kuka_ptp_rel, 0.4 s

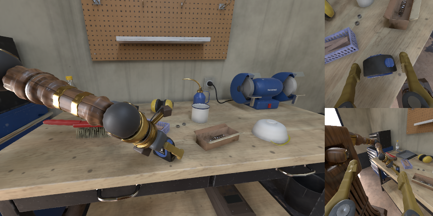R joints 131 18 5 103 -123 86 -125, 403 -97 296, -30 95 -7, 88 25 -41, 100. L joints 55 65 89 128 11 64 86, 449 271 32, 69 2 -72, 2 -100 0, 98. Torso joints 509. Camera 165 57 293, 74 58 -34, 61 -79 -1

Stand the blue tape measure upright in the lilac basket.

L: PTP_REL {A1 0.05, A2 -0.01, A3 0.00, A4 -0.06, A5 0.16, A6 -0.04, A7 0.00}
L: GRIP(65.4)
